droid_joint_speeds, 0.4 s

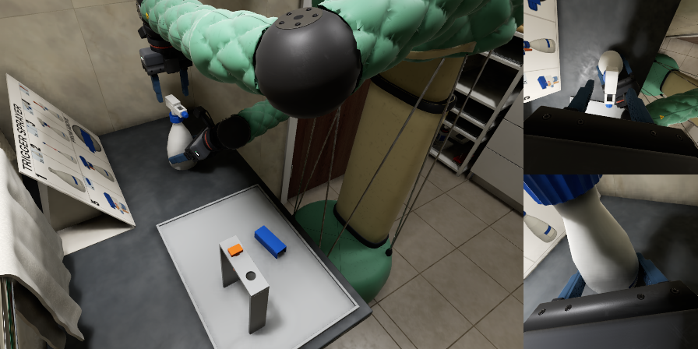R joints -7 4 -22 109 -53 -84 74, 604 -217 44, 49 -67 -56, -81 -59 0, 82. L joints 77 8 -99 100 75 -82 2, 604 -215 238, 0 0 -100, -100 5 0, 58. Torso joints 901. Camera 851 545 693, -42 -59 -69, -83 55 4

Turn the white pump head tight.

[0.00, 0.00, 0.00, 0.00, 0.00, 0.00, 0.00, 0.34, -0.16, 0.02, 0.17, 0.00, -0.13, -0.16, 2.03, 0.47, 0.000]
